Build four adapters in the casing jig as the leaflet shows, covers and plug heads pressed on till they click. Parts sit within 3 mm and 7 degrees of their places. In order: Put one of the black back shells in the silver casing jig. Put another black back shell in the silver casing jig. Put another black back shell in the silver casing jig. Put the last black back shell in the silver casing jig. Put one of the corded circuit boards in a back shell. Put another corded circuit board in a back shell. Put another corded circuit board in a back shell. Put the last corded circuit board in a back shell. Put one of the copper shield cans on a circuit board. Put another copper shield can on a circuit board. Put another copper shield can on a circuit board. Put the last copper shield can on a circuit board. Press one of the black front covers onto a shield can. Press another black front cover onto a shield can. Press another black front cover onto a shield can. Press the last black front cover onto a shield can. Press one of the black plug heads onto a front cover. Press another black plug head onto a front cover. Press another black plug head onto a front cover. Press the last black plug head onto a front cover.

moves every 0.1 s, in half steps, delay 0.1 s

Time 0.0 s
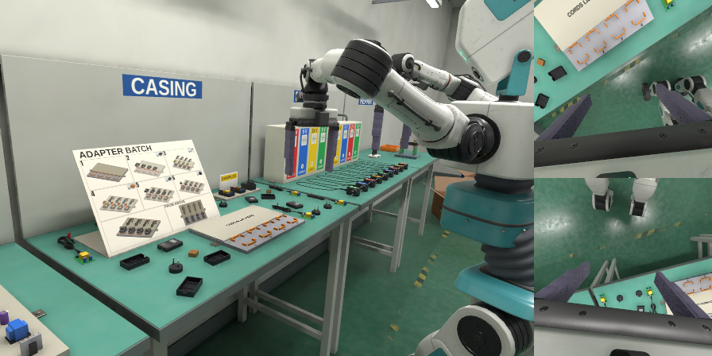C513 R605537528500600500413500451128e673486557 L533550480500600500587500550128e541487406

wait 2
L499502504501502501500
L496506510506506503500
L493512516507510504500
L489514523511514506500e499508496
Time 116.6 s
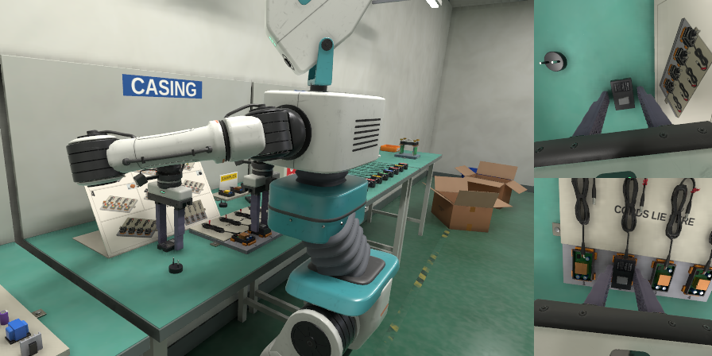C513 R500601499500600500559500581050e518512569 L437606473500600500417500555056e426532399

L500500500500500500460
L500500500500500500490
R500496500 L500498500500500500490
R500482500 L500482500500502500490
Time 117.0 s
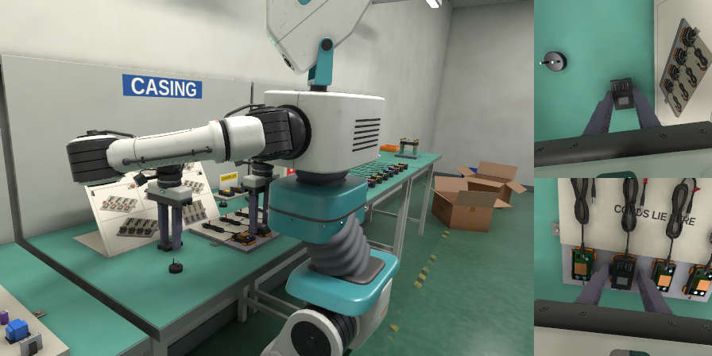C513 R500602499500600500559500581056e518512569 L437606473500600500417500555038e426532399

R501468501 L501464501500504500500
R500462508500502500500 L511446506499514501500
R496466518500504500500 L521442513499528501500
R489480543500508500500 L537460522500548500500
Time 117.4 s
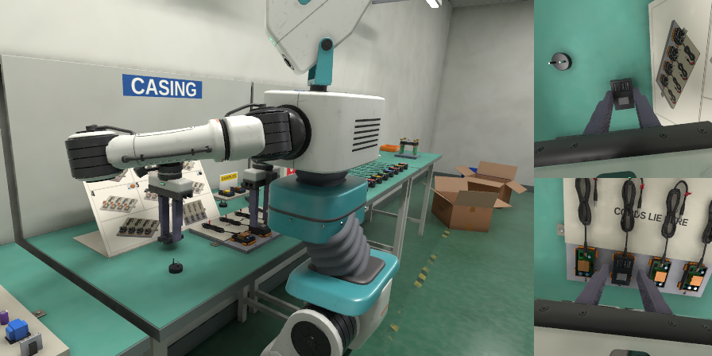C513 R500596500500600500559500581056e520509570 L438599473500600500420500559038e425529400

R485494569500512500500 L550484529500564500500e492490542
R478500596500516500500 L557498534500574500500e493494552
R474500612500518500500 L560500536500576500500
R470500619501518499500 L562502536499576499500
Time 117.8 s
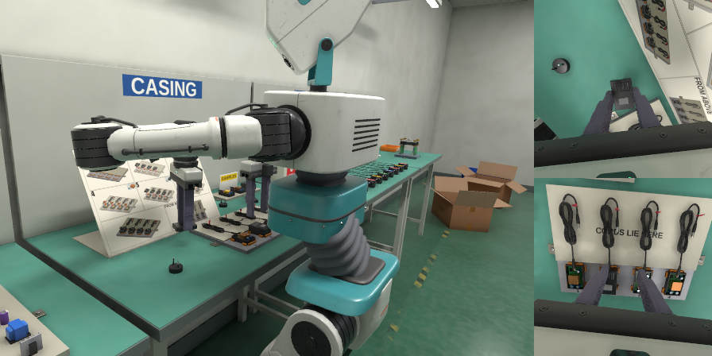C513 R497593514500600499566501575056e532507578 L448594479499600500453500589038e424526408

R471502620501518499500e567502529 L562502536500576497500
R471502620501520501500e560500522 L560500536501576499500
R471500620501520501500e551502517 L561500535501576499500
R471500620501518501500 L557500534500572500500
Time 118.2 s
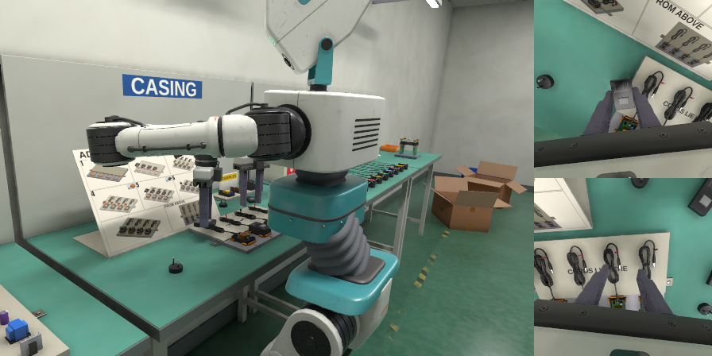C513 R490593540500600499576500565056e547508586 L462594487500600500510500600038e424527422

R473500619501518501500 L550500529500564500500
R471500618503520500500 L536500521500548500500
R470500619501520499500 L521500513501530499500
R470500619500520500500 L509500506501514499500
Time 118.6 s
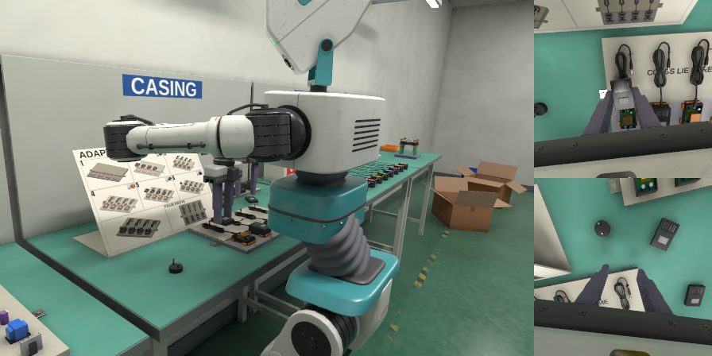C513 R484593567500600499585500553056e554510588 L472594493500600500554500584038e426527435

R471500618501518501500
R474500609503518500500
R477500595503516500500
R481500568503512500500
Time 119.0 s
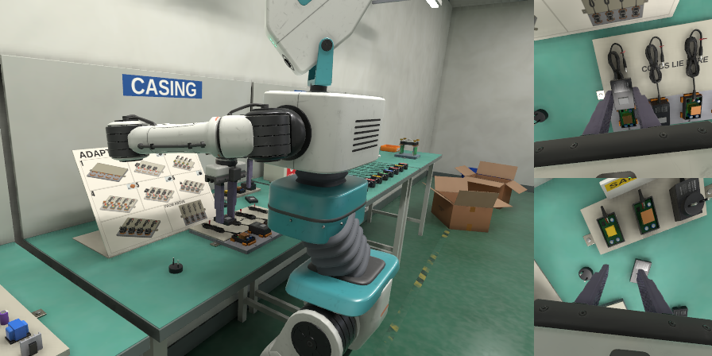C513 R478593592501600499591500541056e552512588 L473594494500600501559499580038e426527435

R486500540501506501500
R493500518
R499500504503502500500
hold
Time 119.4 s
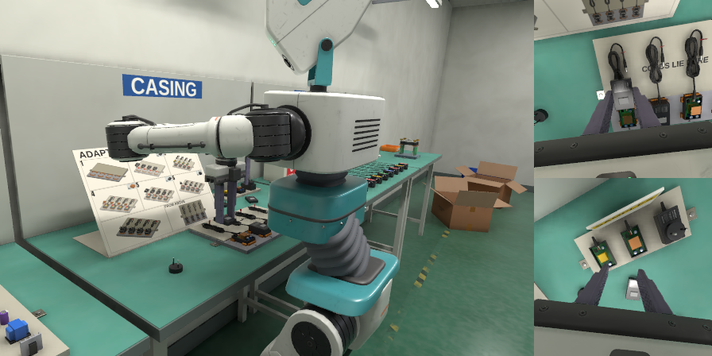C513 R476593602500600499594500535056e548514587 L473594494500600501559499581038e426527435

R499500499501500501500
hold
hold
hold
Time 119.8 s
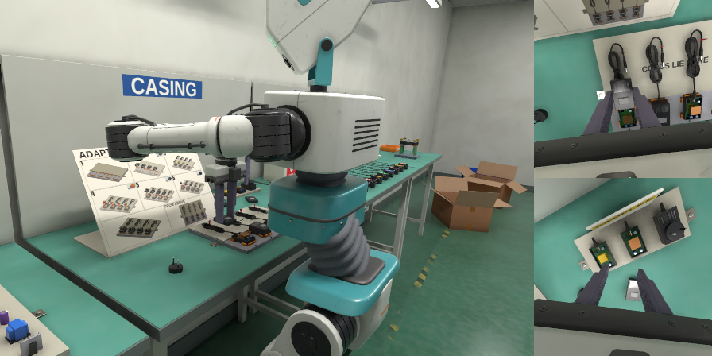C513 R476593602500600500594500535056e548513587 L473594494500600501559499581038e426527435

hold
hold
R499500499
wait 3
B495500500
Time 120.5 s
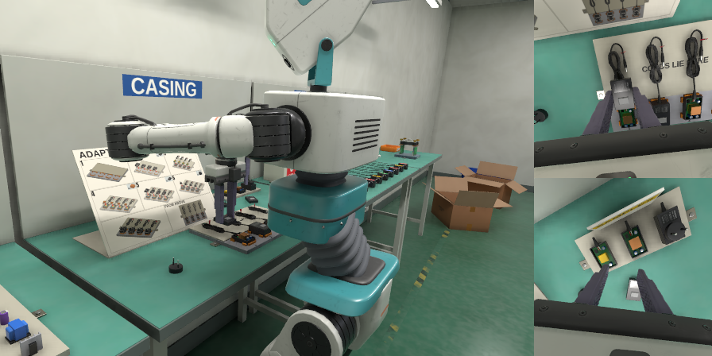C513 R475593602500600500594500535056e548513587 L473594494500600501559499581038e426527435

B483500500
B469500500
B460500500
B461500500
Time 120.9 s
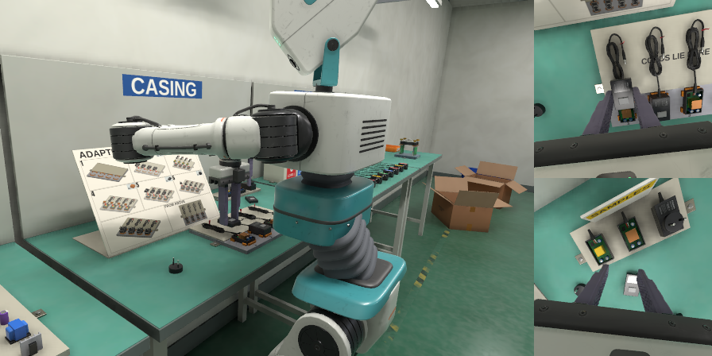C513 R480593598500600500594500535056e553513583 L479594490501600500559499581038e431527431

B473500500
hold
hold
hold
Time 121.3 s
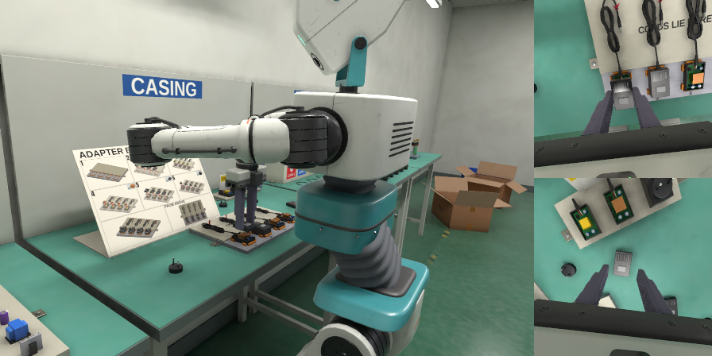C513 R491593591499600500594501535056e563513575 L489593483500600501559499581038e441527424

R500500500
hold
hold
R501516499 L501518499
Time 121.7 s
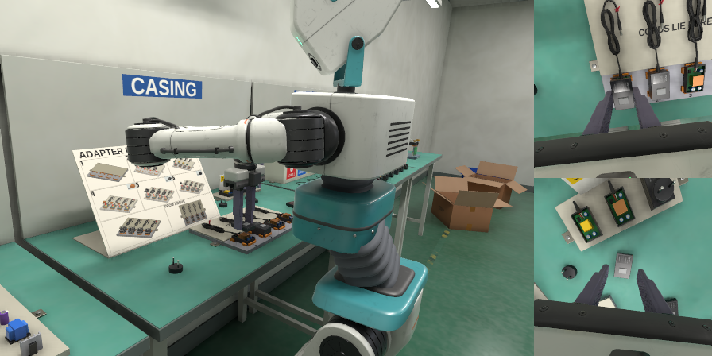C513 R490593592500600500594500535056e562513576 L488594483500600501559499581038e440527425

R503528497 L506532497
R503534497 L504528499499500501500
R500534500 L500516500
R500534500 L500512500
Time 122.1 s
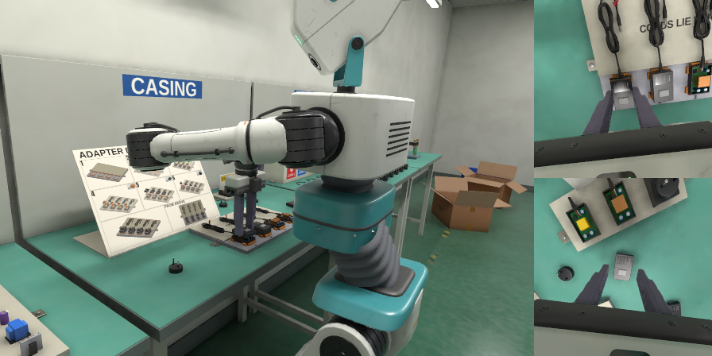C513 R490598591500600500594500535056e562516576 L489598483500600500559500581038e441530425

R500534500 L500512500
R499528501 L500514500
R500522500 L500516500
R500512500 L500524500
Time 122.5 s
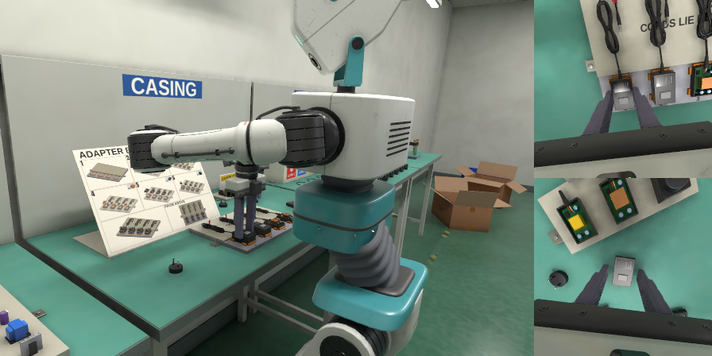C513 R490605591500600500594500535056e561519576 L489600483500600500559500581038e441531425

L500530500
L500532500
L500536500
hold
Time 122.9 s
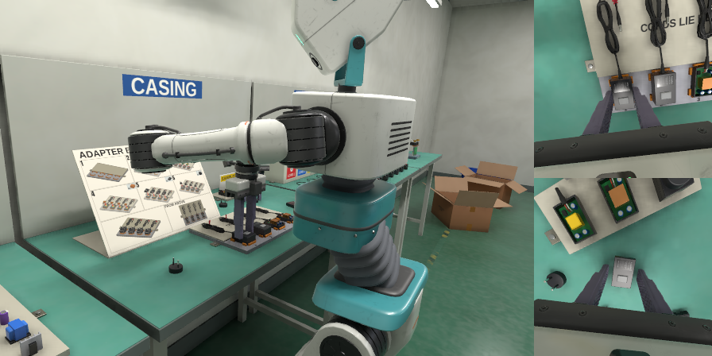C513 R490606591500600500594500535056e561519576 L489600483499600500559500581038e441531425

L501532499
L501520499
L501508499
L501506499
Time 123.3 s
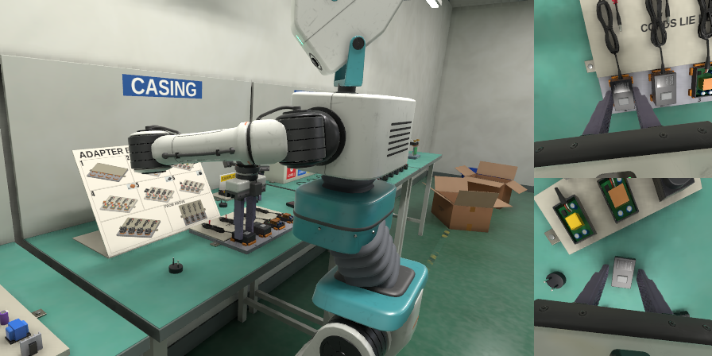C513 R490606591500600500594500535056e561520576 L489601483499600500559500581038e441531425

hold
hold
hold
hold
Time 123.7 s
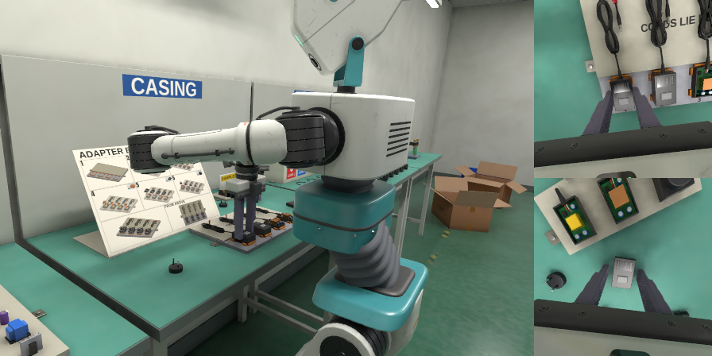C513 R490606591500600500594500535056e561520576 L489601483499600500559500581038e441531425

hold
R500502500500500500460 L501504499499500499513
R500502500500500500460
R500500500500500500460
R500500500500500500460
R499500501500500500490
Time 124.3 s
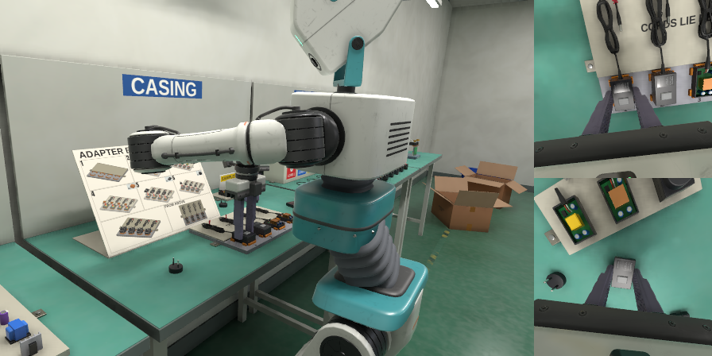C513 R490606591500600500594500535038e561520576 L489601483499600500559501581050e441531425

R500500500500500500490
R500492500500500500490 L500494500
R500476500 L500480500
R506456491500498500500 L500458500
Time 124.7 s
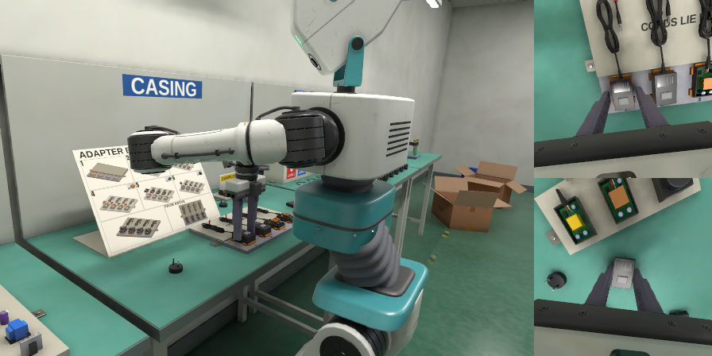C513 R490605591500600500594500535038e561519576 L489600483500600500559500581051e441531425

R514440477500494500500 L500436500
R525448455500486500500 L500434500
R538470430499480499500 L500450500
R550490412499476499500 L500472500
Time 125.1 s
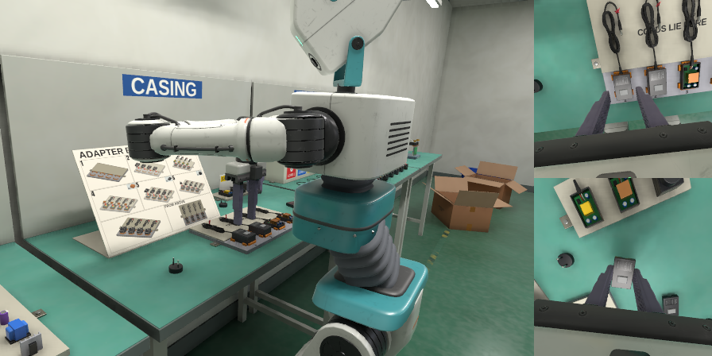C513 R494594584499600501591501542038e567514577 L489588483500600500559500581051e441525426

R557498402499472499500e544488507 L500490500500500500500
R560502396499472499500e538486504
R559502395499472499500e531492503
R559502395499472499500
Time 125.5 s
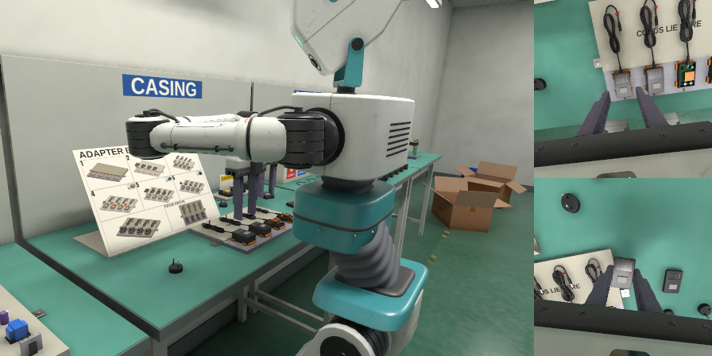C513 R506594563499600501581500559038e577511579 L489585483500600500559500581051e441523426

R559502395499470499500
R556500401497472497500
R549500411497476497500
R539502429499480499500
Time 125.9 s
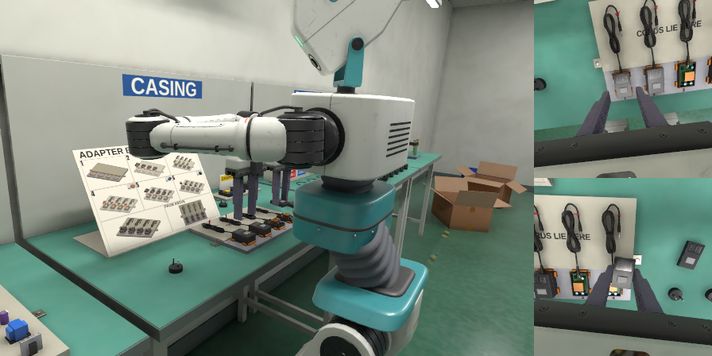C513 R519594541500600501566500575038e581511579 L489586483500600500559500581051e441523426

R527502453499486499500
R514502474499492499500
hold
R501500499
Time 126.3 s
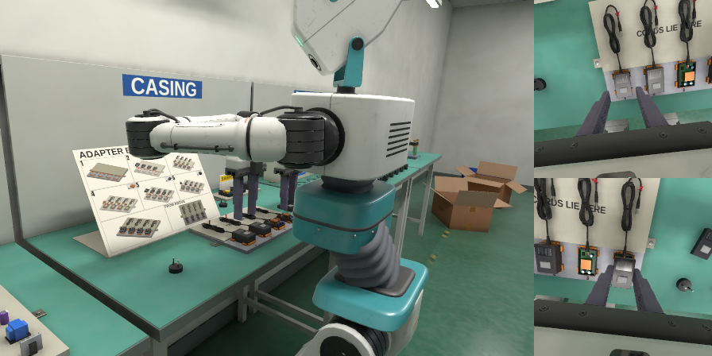C513 R524594532500600500559500581038e580511579 L489586483500600500559500581051e441523426

hold
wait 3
L499500501
hold
hold
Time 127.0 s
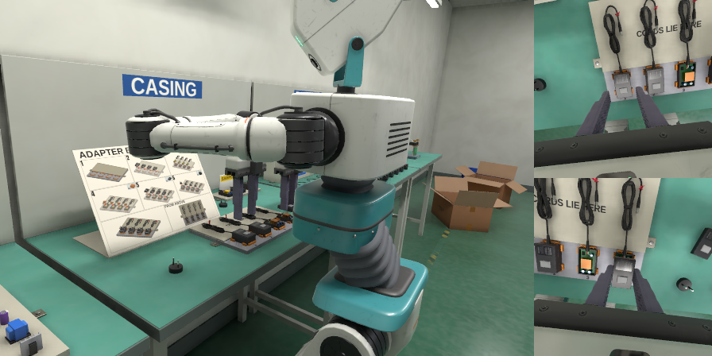C513 R524594532500600500559500581038e580511579 L489586483500600500559500581051e441523426

hold
R499516499
R499532499
R500530500
R500518500e499500501
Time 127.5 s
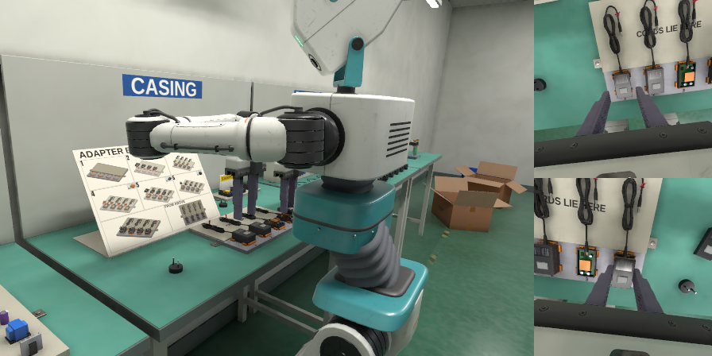C513 R523597532501600500559500581038e579513579 L489586483500600500559500581051e441523426

R500512500
R499510501
R500512500
R500516500
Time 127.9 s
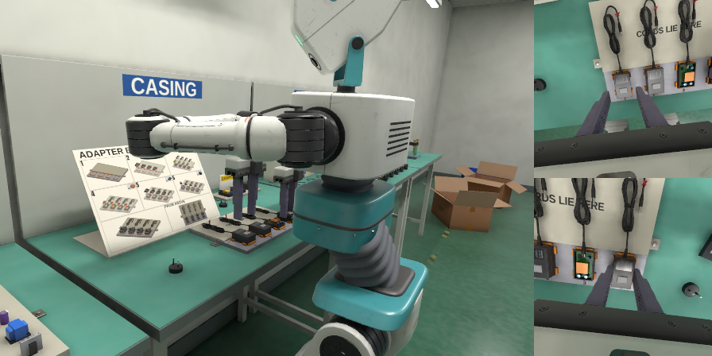C513 R523600532500600500559500581038e578513579 L489586483500600500559500581051e441523426

R500522500
R500528500
R500532500
R500534500
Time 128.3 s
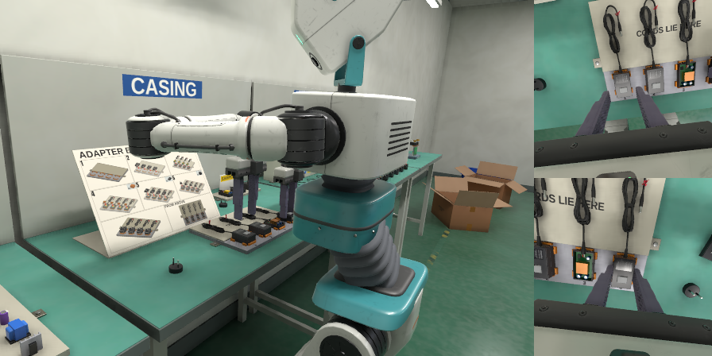C513 R523601532500600500559500581038e578514579 L489585483500600500559500581051e441523426

R500534500
R500530500
R501518501
R500508500
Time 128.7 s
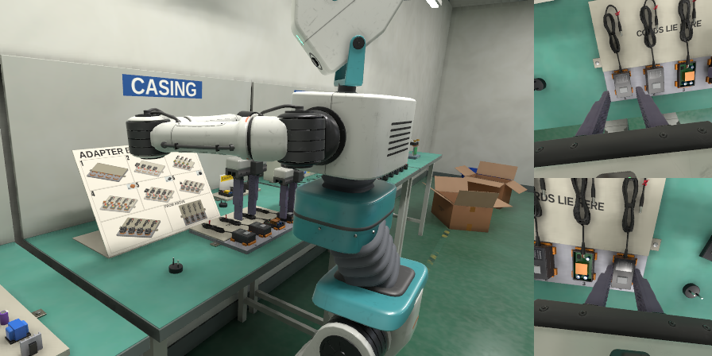C513 R523601532500600501559499581038e577514579 L489586483500600500559500581051e441523426

R500504500 L499498501
hold
hold
hold
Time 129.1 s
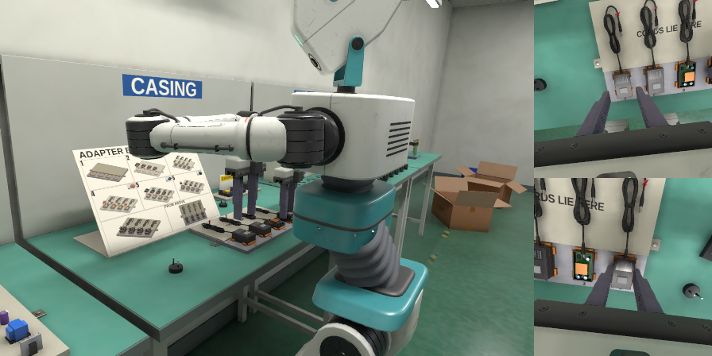C513 R523601532500600501559499581038e578514579 L489585483500600500559500581051e440523426

R500504500499500501518
hold
hold
hold
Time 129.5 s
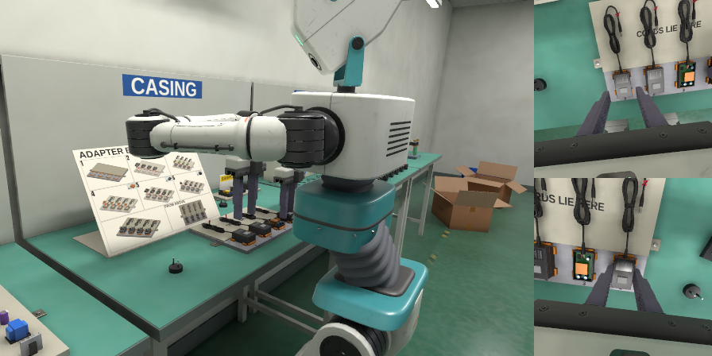C513 R523601532499600500559500581038e578514579 L489585483500600500559500581051e441523426

R500504500
hold
R500498500 L499500499
R500484500 L490500490
R501468501 L476500476
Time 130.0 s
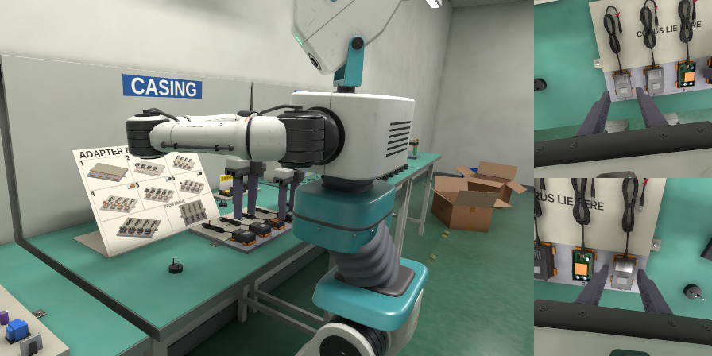C513 R523602532499600500559500581056e578514579 L488585483500600500559500581051e440523426

R503460506500502500500 L456500454500502500500
R503464514 L437502433500504500500
R509478537500506497500 L423502419
R515492562500510497500 L416500412500504500500
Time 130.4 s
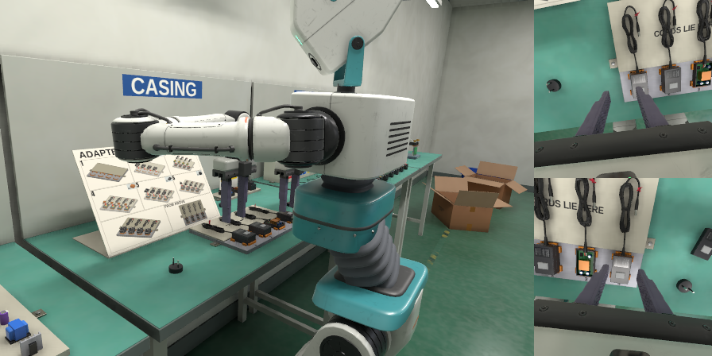C513 R524594533499600500560501580056e582511579 L479585474500600500560500580051e438523411

R522500589500512500500 L413500409
R525502606500512500500e579506494 L414506410497504500500
R526502613500514500500e572502490 L420520416
R526500613501516499500 L429532424499502501500
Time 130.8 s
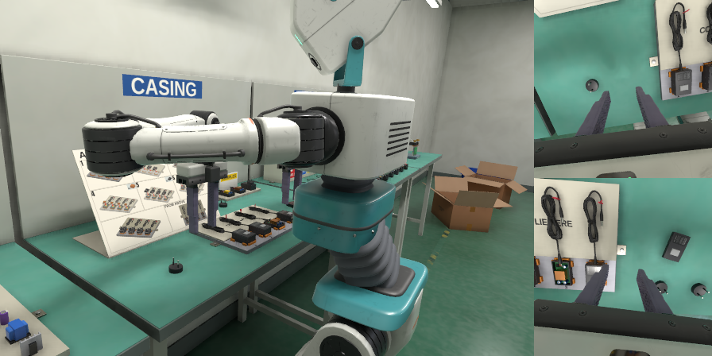C513 R528593551500600499566501575056e597512579 L461586454501600501562499578051e441523381

R526502604501514499500 L449534444
R522506592503512500500 L467526468499502501500
R516514566503508500500 L486516486
R509516540503506500500
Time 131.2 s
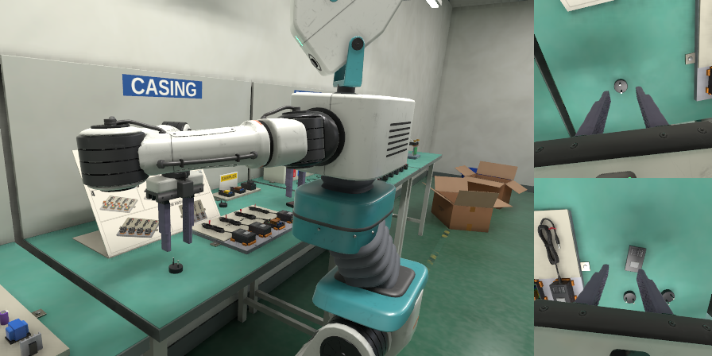C513 R534594574500600499574501567056e608514577 L449592442501600500564499577051e448524367

R503510517
R500504506500500500500 L500500500
hold
hold
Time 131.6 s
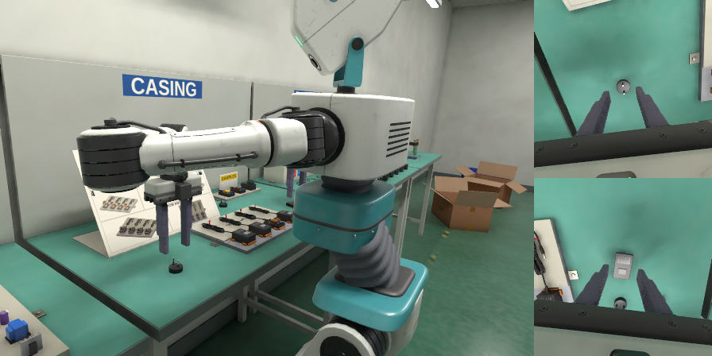C513 R535596579500600500576500566056e609515576 L449593441500600500564500577051e448524366

R499516499
R497532497
R499538499
R500536500
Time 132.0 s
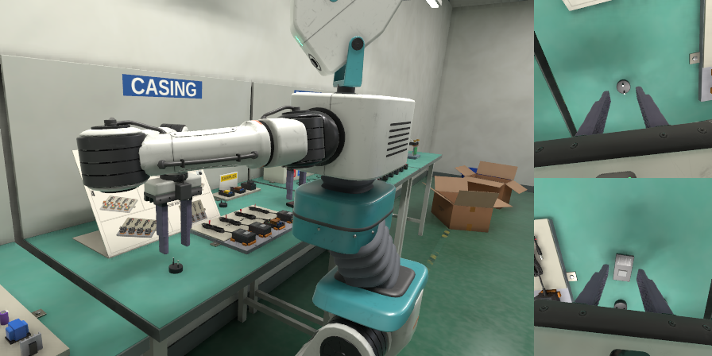C513 R534599579500600500575500566056e608516577 L449593441500600500564500577051e448524366

R500530500
R499522501
R499512501
hold
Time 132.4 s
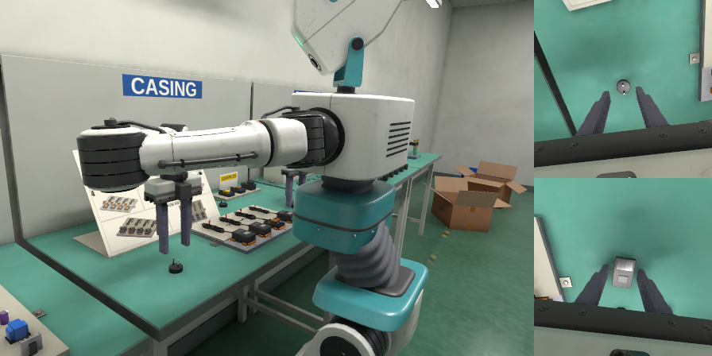C513 R534606579500600500575500566056e606517577 L449593441500600500564500577051e448524366

hold
hold
R500500500501500499460 L500500500500500500475
R500500500501500499460
R500500500500500500460
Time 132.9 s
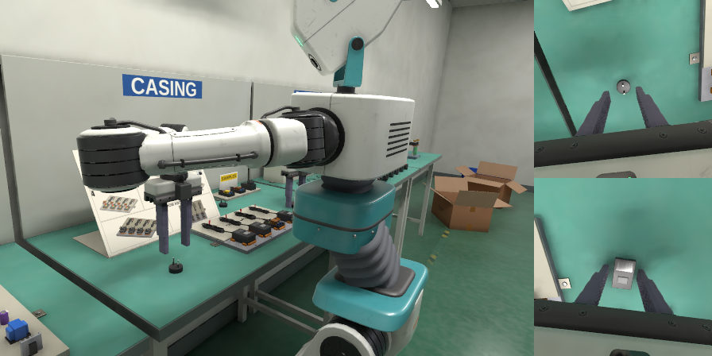C513 R534606579500600500575500566056e606517577 L449593441500600500564500577051e448524366

R500500500500500500460
R500500500500500500490
R500500500500500500490
R500500500500500500490
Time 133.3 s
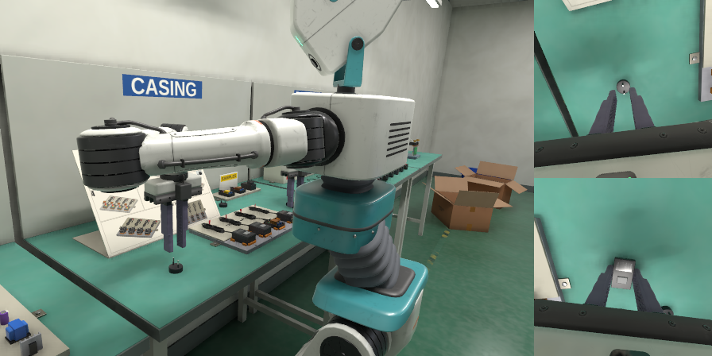C513 R534606579500600500575499566038e606517577 L449593441500600500564500577026e448524366

hold
R500490500 L500502500
R500474500 L501508499
R496456490 L501512499
R491442475500498500500 L501514499
